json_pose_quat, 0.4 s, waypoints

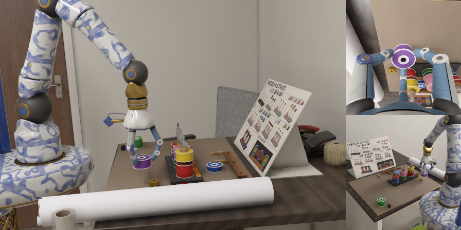R 345 -210 103, 0 0 -100, 72 69 0, 49, tips 0 -32 146, 28 16 146, -29 16 146. Base. Camera 68 -1286 449, 33 92 -20, 94 -35 -5
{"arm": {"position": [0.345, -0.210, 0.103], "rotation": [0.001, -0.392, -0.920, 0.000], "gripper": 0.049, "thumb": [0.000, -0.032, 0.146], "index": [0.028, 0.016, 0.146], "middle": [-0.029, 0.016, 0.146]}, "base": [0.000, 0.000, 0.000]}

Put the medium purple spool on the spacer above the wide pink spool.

{"arm": {"position": [0.466, -0.154, 0.195], "rotation": [0.001, -0.392, -0.920, -0.002], "gripper": 0.034, "thumb": [0.000, -0.022, 0.143], "index": [0.014, 0.008, 0.141], "middle": [-0.014, 0.008, 0.141]}}
